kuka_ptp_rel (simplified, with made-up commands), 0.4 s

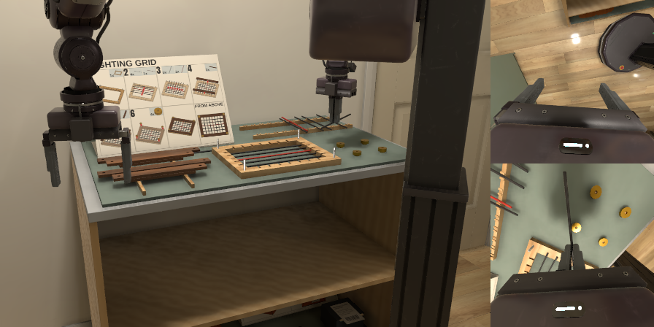R joints 59 115 -104 122 -47 -10 15, 179 -475 104, -1 0 -100, -97 24 1, 4. L joints 107 59 -128 103 -65 3 -111, 450 328 162, 0 0 -100, -88 -47 0, 110. Torso joints 830. Base. Camera -87 990 463, 34 -88 -32, -94 -35 0

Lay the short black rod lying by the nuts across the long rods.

R: PTP_REL {A1 -1.88, A2 -9.04, A3 5.80, A4 5.56, A5 -4.98, A6 -5.92, A7 -18.97}
R: GRIP(0.0)
L: PTP_REL {A1 0.45, A2 0.18, A3 0.10, A4 0.26, A5 -0.45, A6 0.16, A7 0.06}
SET_torso({t1 -3.2})
